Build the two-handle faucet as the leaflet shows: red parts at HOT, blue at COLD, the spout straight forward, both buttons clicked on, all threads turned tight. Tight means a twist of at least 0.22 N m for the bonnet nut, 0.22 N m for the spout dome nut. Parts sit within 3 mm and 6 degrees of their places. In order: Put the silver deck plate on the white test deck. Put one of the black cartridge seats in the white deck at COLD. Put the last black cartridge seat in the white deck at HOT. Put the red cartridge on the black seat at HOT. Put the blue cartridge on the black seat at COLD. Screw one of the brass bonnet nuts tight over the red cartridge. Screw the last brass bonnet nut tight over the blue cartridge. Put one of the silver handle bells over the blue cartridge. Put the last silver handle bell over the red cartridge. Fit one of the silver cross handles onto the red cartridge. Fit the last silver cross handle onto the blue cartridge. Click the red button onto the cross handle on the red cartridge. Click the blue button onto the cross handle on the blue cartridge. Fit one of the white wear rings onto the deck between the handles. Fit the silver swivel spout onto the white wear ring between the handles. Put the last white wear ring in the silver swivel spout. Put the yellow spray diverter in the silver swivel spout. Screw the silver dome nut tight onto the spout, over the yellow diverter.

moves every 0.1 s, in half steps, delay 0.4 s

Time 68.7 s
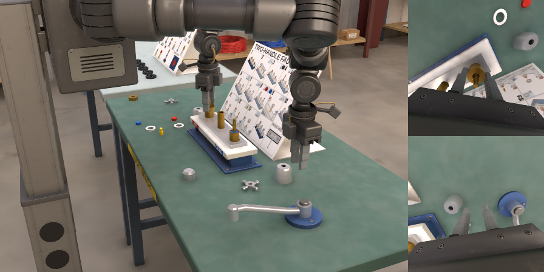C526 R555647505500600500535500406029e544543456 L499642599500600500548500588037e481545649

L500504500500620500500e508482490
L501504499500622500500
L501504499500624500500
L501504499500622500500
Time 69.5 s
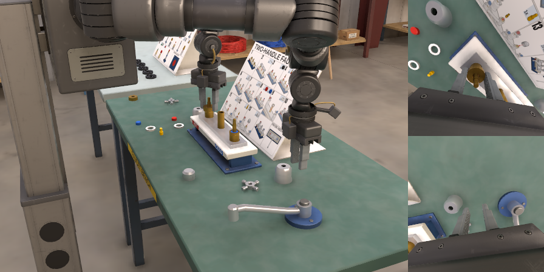C526 R555647505500600500535500406029e544543456 L499642599500600500575500433037e483538646

L499502499500622500500e502506496
L499502499501620501500
L499502499501622501500
L499502499500622500500e501496499
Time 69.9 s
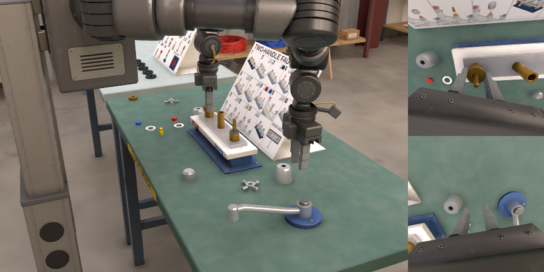C526 R556647505500600500535500406029e544543456 L499642599500600500495500400037e484536645

L499502499500622500500e497514506
L499502499500622500500
L500502500499614501510
L500502500499570501508
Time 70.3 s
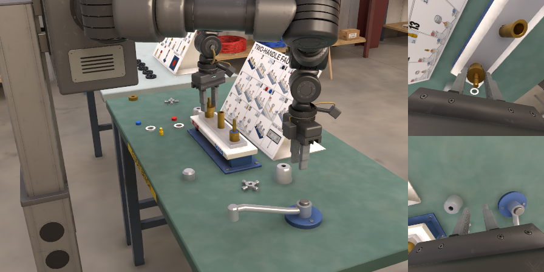C526 R556647505500600500535500406029e544543455 L499643599500600501419500442037e484535645

L500502500500526500500
hold
L500500500500492500500
L500500500500450500500
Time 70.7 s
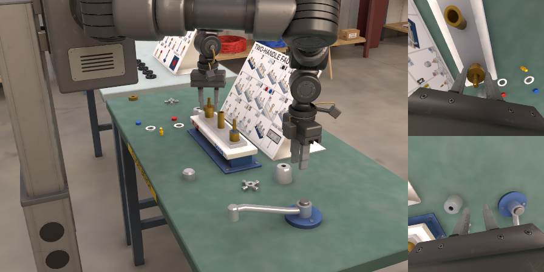C526 R555647505500600500535500406029e544543456 L499643599500600500403500526037e484536645

L499498501500404500500
Re500500500 L500498500500382500500e495512507
L499500501500378500500
L500500500500378500500
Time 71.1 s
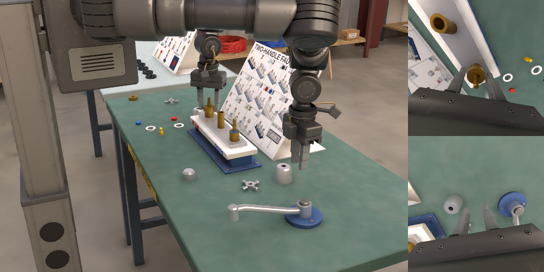C526 R556647505500600500535500406029e544543456 L499643599500600500406500535045e484536645

L500500500500380500500
L499500499500380500500e499510501
L500500500501378499500
L500500500501378499500
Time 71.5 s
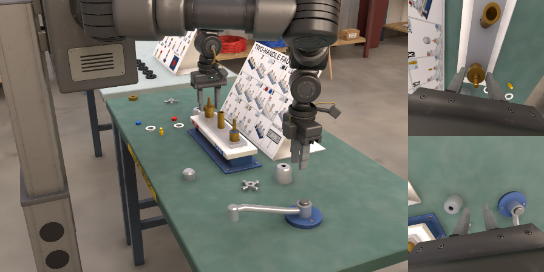C526 R556647505500600500535500406029e544543456 L499643599500600500409500458045e483539647

L500500500500378500500
L500500500500380500500
L500500500500380500500
L499500499500378500500e497512503
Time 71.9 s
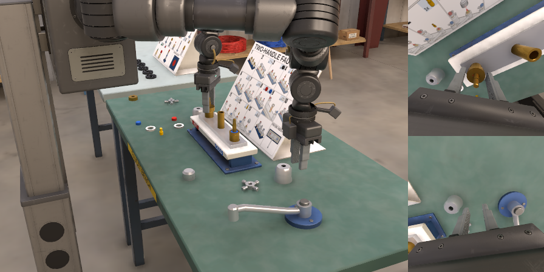C526 R556647505500600500535500406029e544543456 L499643599500600500476500403045e482542648

L500500500500378500500
L500500500500378500500
L499500501500378500500e497506503
L500500500500380500500e504488496
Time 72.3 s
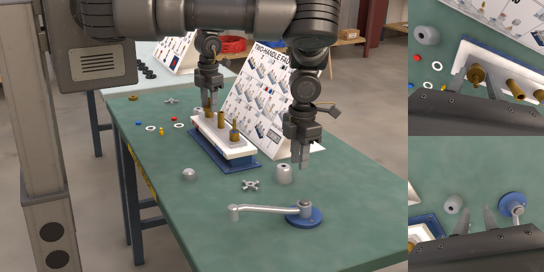C526 R556647505500600500535500406029e544543456 L499643599500600500551500414045e480546649

L500500500500380500500
L499500499500378500500e499506501
L500500500500378500500e499504501
L500500500500378500500e503492497
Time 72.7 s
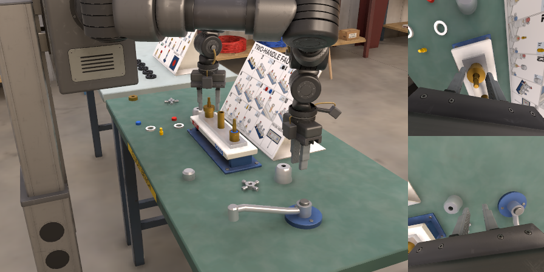C526 R556647505500600500535500406029e544543456 L499643599500600500600500498045e480548650

L500500500500388500460
L500500500500430500460e501496499
L500500500500472500460
L500500500
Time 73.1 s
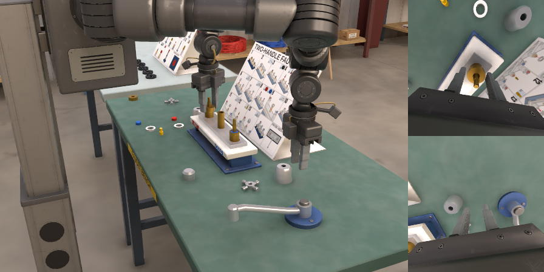C526 R556647505500600500535500406029e544543456 L499643599500600500564500577045e480548650

L499500499500500500490
L499500499500502500490
L499500499500502500490
L499500499500500500500
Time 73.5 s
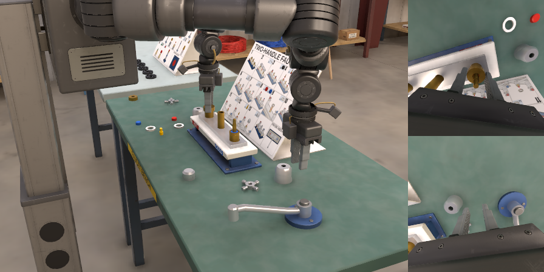C526 R556647505500600500535500406029e544543456 L499643599500600500515500599037e480547650

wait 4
L499500499500550500500
L499502499500600500500
L499502499500620500500
L500502500500620500500e508484490
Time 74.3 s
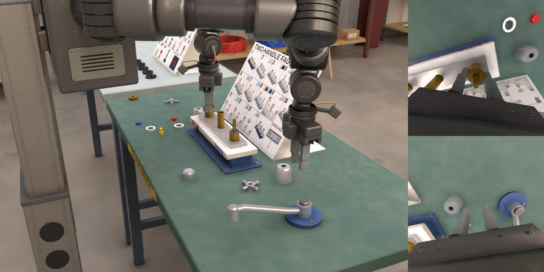C526 R556647505500600500535500406029e544543456 L499643599500600500515500599037e480547650

L500502500501620501500
L500502500501622501500
L500502500500622500500
Re500498500 L500502500500622500500e505482493
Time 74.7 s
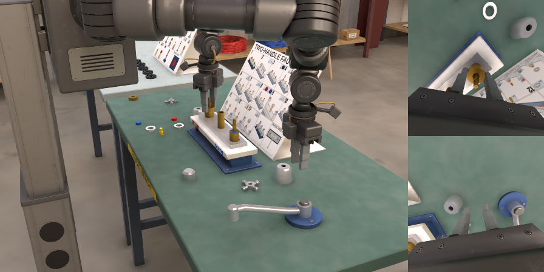C526 R556647505500600500535500406029e544543456 L499643599500600500567500574037e480546649

L500502500500620500500
L500502500500620500500
L500502500500620500500e506484492
L500502500500620500500
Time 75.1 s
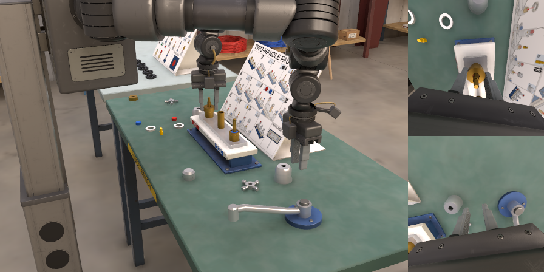C526 R555647505500600500535500406029e544543456 L499643599500600500600500494037e482543648

L500502500501622501500
L500502500501622501500
L500502500500622500500e500502500
L501502499500622500500
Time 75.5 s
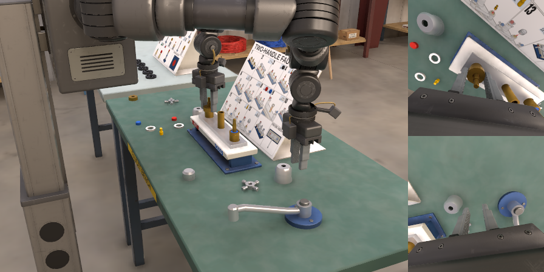C526 R555647505500600500535500406029e544543456 L499643599500600500558500419037e483539647

L501502499500620500500
L501502499500622500500e501500499
L501502499500622500500e500508500
L501502499500622500500
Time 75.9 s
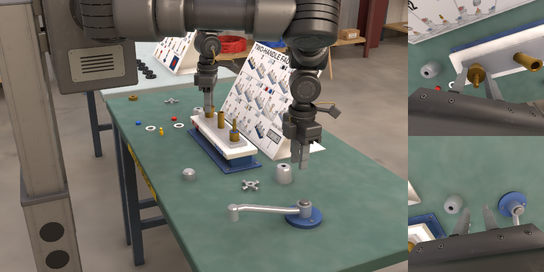C526 R555647505500600500535500406029e544543456 L499643599500600500472500404037e483537646

L500502497500620500500
L500502497500614500510e500508500
L499502499500572500508
L499500499500526500500
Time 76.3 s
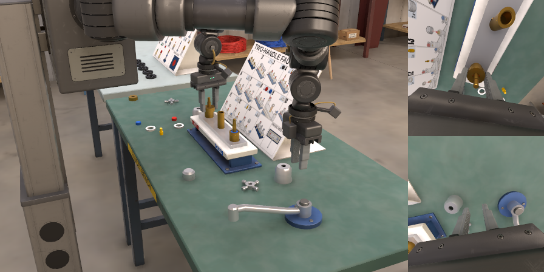C526 R556647505500600500535500406029e544543456 L499643599500600500408500462037e484537645

L500500500
L500500500500492500500
L500498500500450500500
L500498500500404500500
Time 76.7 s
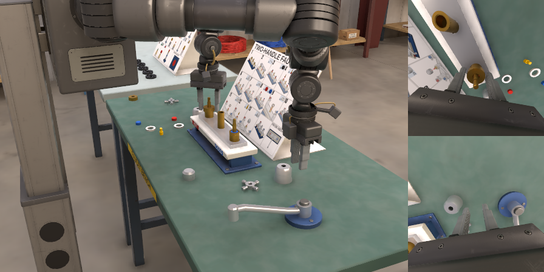C526 R556647505500600500535500406029e544543456 L499643599500600500406500535047e484537645

L499498501500382500500
L499500501500380500500
L500500500500380500500
L500500500501378499500e495514507
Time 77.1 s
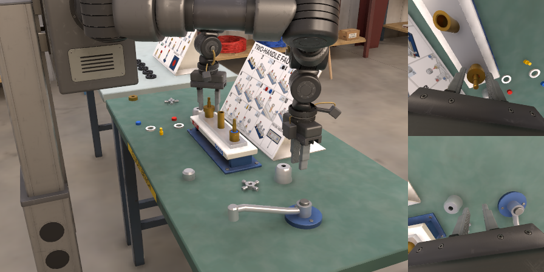C526 R556647505500600500535500406029e544543456 L499643599500600500403500523045e483538646

L500500500501380499500
L500500500500378500500
L500500500500378500500e497512503
L500500500500378500500
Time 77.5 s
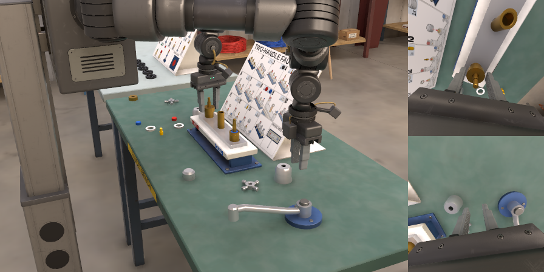C526 R556647505500600500535500406029e544543456 L499643599500600500421500439045e482542648

L499500499500380500500
L500500500500378500500
L500500500501380499500e497510503
L500500500501380499500e500502500
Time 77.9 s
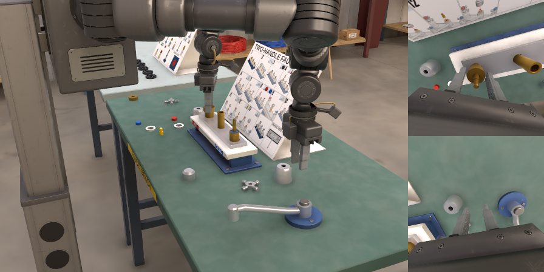C526 R556647505500600500535500406029e544543456 L499643599500600500498500400045e481545649

L500500500500380500500e503492497
L500500500500378500500
L500500500500380500500e499504501
L500500500500380500500e500502500
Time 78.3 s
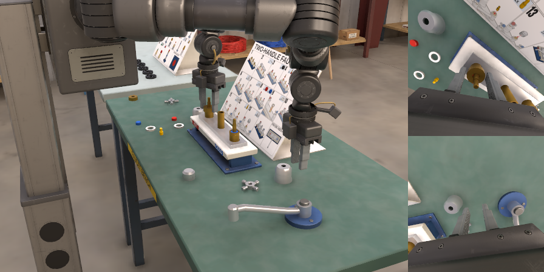C526 R556647505500600500535500406029e544543456 L499643599500600500577500436045e480548650

L500500500500380500500e503492497
L500500500500380500500
L500500500500380500500e499504501
L497500500500386500460
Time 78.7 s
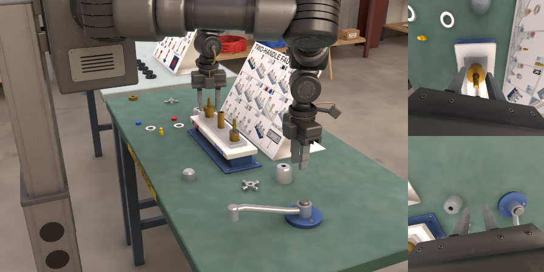C526 R556647505500600500535500406029e544543456 L499643599500600500598500520045e480548650

L500498500500428500460
L500500500500472500460
L500500500500496500490
L500500500500500500490
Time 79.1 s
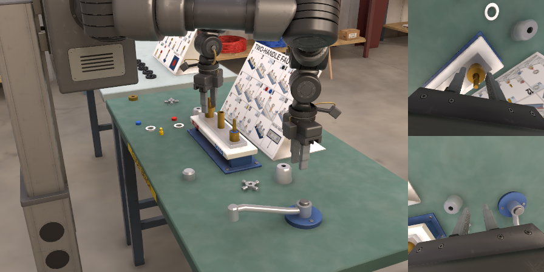C526 R556647505500600500535500406029e544543456 L499643599500600500545500589045e480548650

L500500500500502500490
hold
hold
hold
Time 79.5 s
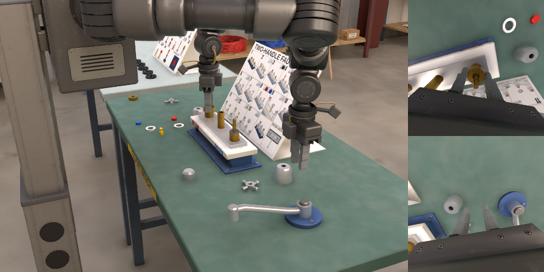C526 R555647505500600500535500406029e544543456 L499643599500600500515500599037e480549650

hold
L500502500500548500500
L500502500500598500500
L500502500500620500500e506484495
L500502500500622500500
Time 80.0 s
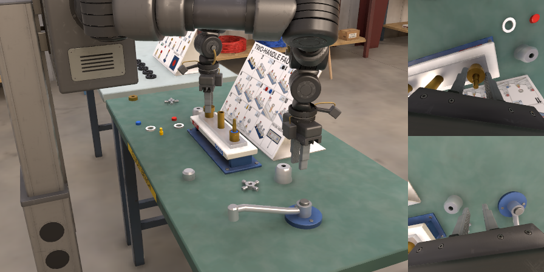C526 R556647505500600500535500406029e544543456 L499643599500600500516500599037e479549650

L500502500500622500500
L500502500500620500500e506482495
L500502500500622500500
L500502500500622500500
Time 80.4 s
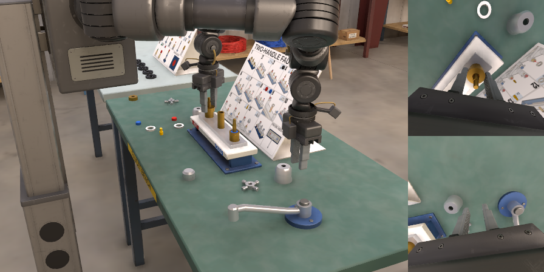C526 R555647505500600500535500406029e544543456 L499643599500600500575500566037e480547650

L500502500500622500500
Re500502500 L499502499500620500500e508484490
L499502499501620501500
L499502499501622501500
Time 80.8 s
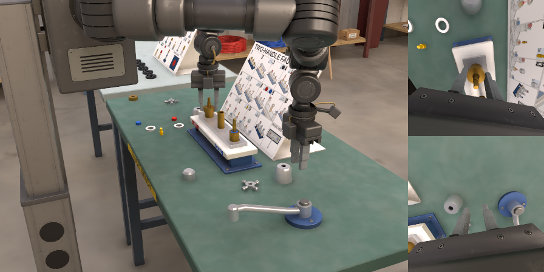C526 R555647505500600500535500406029e544543456 L499643599500600500599500483037e481544649

L499502499500622500500
Re501500501 L500502500500622500500e508482490
L500502500500622500500
L500502500501622501500
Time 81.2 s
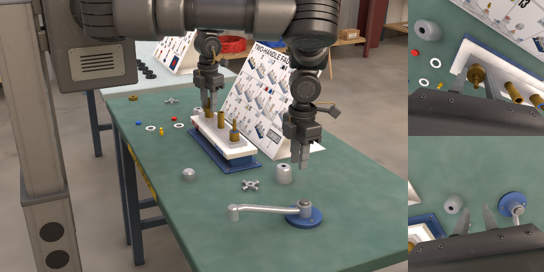C526 R556647505500600500535500406029e544543456 L499643599500600500549500413037e482541647

L500502500501622501500e501504499
L500502500500622500500
L500502500500622500500
L500502500500622500500e500500500
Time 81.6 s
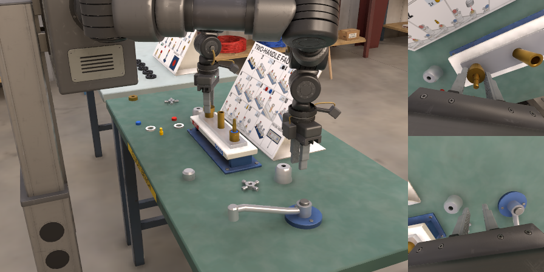C526 R555647505500600500535500406029e544543456 L499643599500600500462500407037e484537646

L500502500500622500500e497506506
L500502500500614500510
L500502500500570500508
L500500500500528500500
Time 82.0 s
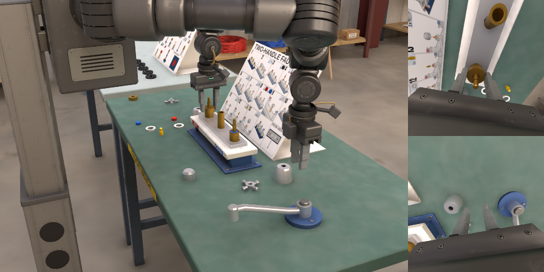C526 R555647505500600500535500406029e544543456 L499643599500600500404500472037e484536645

hold
L500500500500492500500
L500500500500450500500
L500498500500406500500
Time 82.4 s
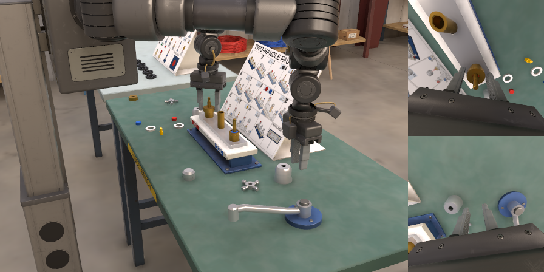C526 R556647505500600500535500406029e544543456 L499644599500600500407500536047e484537645

L499498499500384500500
L499500501500380500500e495516507
L500500500500382500500
L500500500500380500500
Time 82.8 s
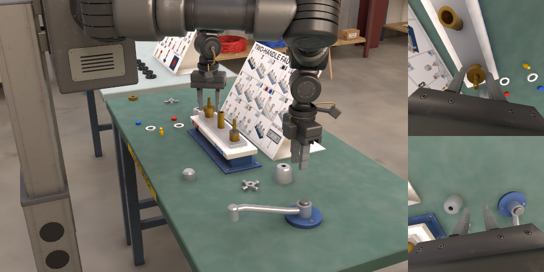C526 R556647505500600500535500406029e544543456 L499643599500600500401500514045e484537645

L500500500500380500500e495510507
L500500500500380500500
L500500500500380500500
L500500500501380499500
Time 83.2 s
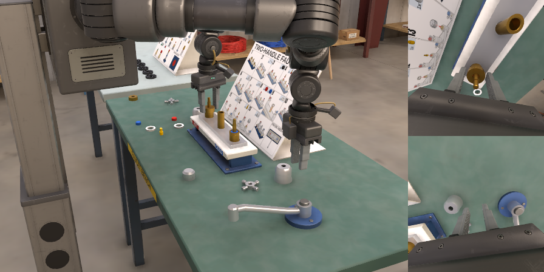C526 R556647505500600500535500406029e544543455 L499643599500600500420500441045e482541647

L500500500501382499500
L499500499500380500500e497510503
L500500500500382500500
L500500500500380500500
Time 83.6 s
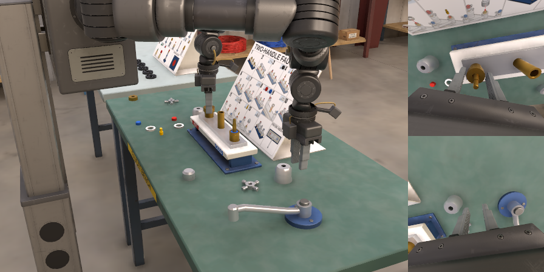C526 R556647505500600500535500406029e544543456 L499643599500600500507500400045e481544649

L499500501500380500500
L499500501500382500500e501496499
L500500500500380500500e506486495
L501498499500378500500
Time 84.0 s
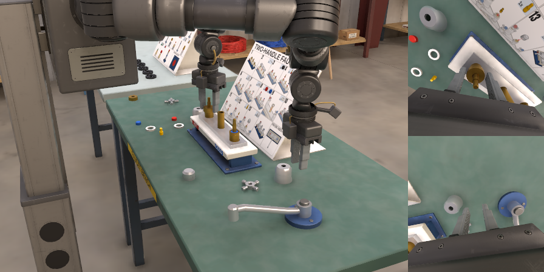C526 R556647505500600500535500406029e544543456 L499643599500600500581500442045e480547649

L499500499500380500500
L497500500500380500500e500500500
L499500501500380500500e504486496
L501500501500388500460
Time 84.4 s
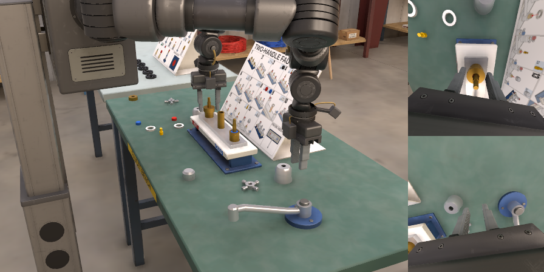C526 R556647505500600500535500406029e544543456 L499643599500600500597500526045e480547650

L500500500500430500460
L500500500500474500460
L500500500500496500463
hold
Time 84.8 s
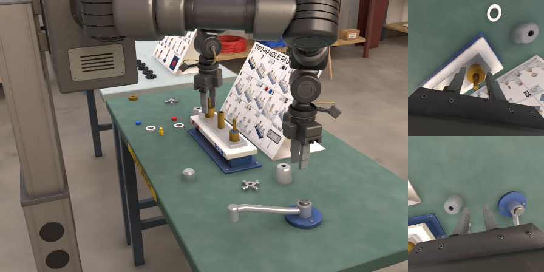C526 R556647505500600500535500406029e544543456 L499643599500600500541500591045e480547650

hold
hold
hold
L500500500500548500500
L500502500500594500500e506486495
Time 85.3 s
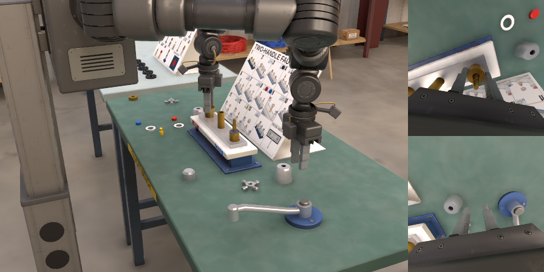C526 R556647505500600500535500406029e544543456 L499643599500600500522500598037e480549650

L500502500500614500500
L500502500500614500500
L500502500500614500500
L500502500500614500500e508484490
L500502500500616500500
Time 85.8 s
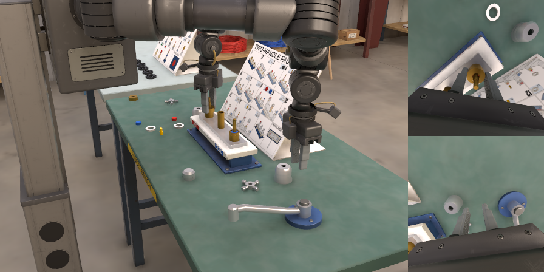C526 R555647505500600500535500406029e544543456 L499643599500600500561500579037e480547650

L500502500500616500500
Re500502500 L500502500500614500500e508484490
L500502500500614500500
L500502500500614500500
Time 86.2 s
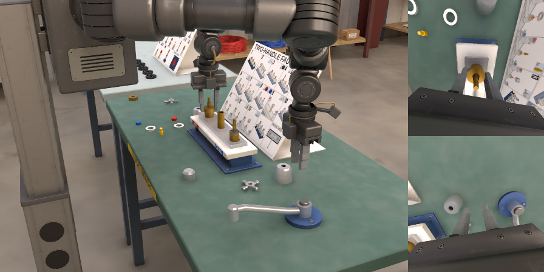C526 R555647505500600500535500406029e544543456 L499644599500600500600500506037e481544649

L500502500500616500500
L500502500500614500500e509484486
L500502500500616500500
L500502500500616500500
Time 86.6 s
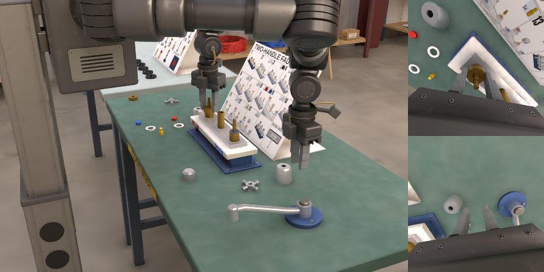C526 R555647505500600500535500406029e544543456 L499644599500600500578500437037e482541647

L500502500500616500500e500506500
L500502500500614500500
L500500500500614500500
L500502500500614500500e503500494
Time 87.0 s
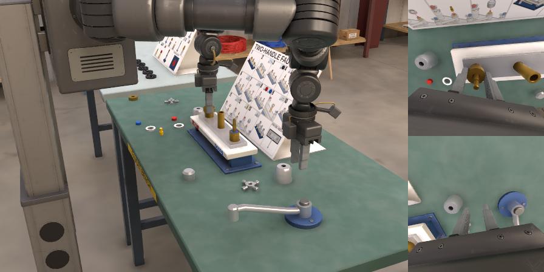C526 R555647505500600500535500406029e544543455 L499644599500600500493500400037e484537645

L500502500500614500500e497510506
L500500500500616500500
L500500500500616500500
L500500500500614500500e500502500
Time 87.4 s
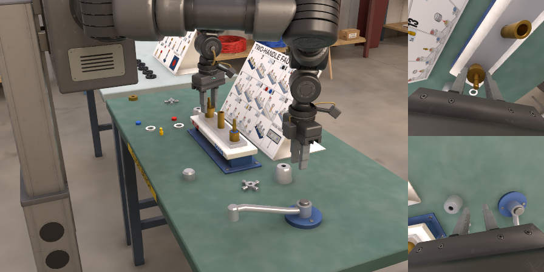C526 R555647505500600500535500406029e544543456 L499644599500600500421500439037e484537645

L500500500500608500500
L500500500500570500500
hold
hold
